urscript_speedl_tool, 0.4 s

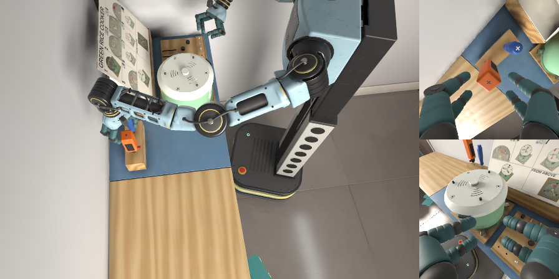R -3 986 957, -51 59 -63, -74 8 67, 37, tips 19 -25 110, 19 28 113, -19 27 112, -19 -26 111. L -276 936 478, 0 100 0, 61 0 79, 62, tips 19 39 131, 19 -39 131, -19 -39 131, -19 39 131. Base. Camera 1971, 2 90 43, 100 -2 0

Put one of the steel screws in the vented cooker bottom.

speedl(in_tool([-0.076, 0.039, 0.019, -0.18, -0.41, 0.25]), a=5) # right
rq_move(216) # right
set_thumb([0.000, 0.012, 0.000]) # right
set_index([0.000, -0.021, -0.002]) # right
set_middle([0.000, -0.020, 0.000]) # right
set_ring([0.000, 0.012, 0.001]) # right
speedl(in_tool([0.000, 0.000, 0.000, 0.00, 0.00, 0.00]), a=5) # left
rq_move(114) # left
set_thumb([0.000, 0.000, 0.000]) # left
set_index([0.000, 0.000, 0.000]) # left
set_middle([0.000, 0.000, 0.000]) # left
set_ring([0.000, 0.000, 0.000]) # left
set_base([0.000, 0.000, 0.000])
